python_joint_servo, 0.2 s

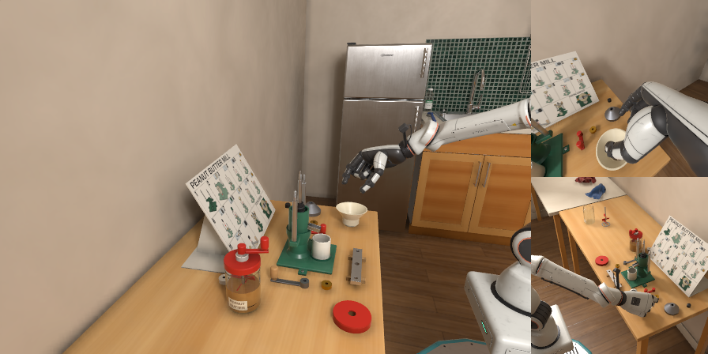R joints 39 -13 126 48 39 -29, 561 -182 147, 48 48 -74, 70 -71 -1, 45, tips 21 21 177, 21 112 178, 9 62 105, -14 57 94, -30 55 85. Torso joints 305. Base. Camera 545 945 568, 28 -90 -34, -96 -29 -1
arm.servo_j([0.681, -0.230, 2.195, 0.833, 0.686, -0.508])
arm.gripper.move(0.045)
arm.move_thumb(0.021, 0.021, 0.177)
arm.move_index(0.021, 0.112, 0.178)
arm.move_middle(0.009, 0.062, 0.105)
arm.move_ring(-0.014, 0.057, 0.094)
arm.move_little(-0.030, 0.055, 0.085)
torso.move(0.305)
base.move(0.000, 0.000, 0.000)

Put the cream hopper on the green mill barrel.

arm.servo_j([0.817, -0.142, 2.234, 1.014, 0.845, -0.888])
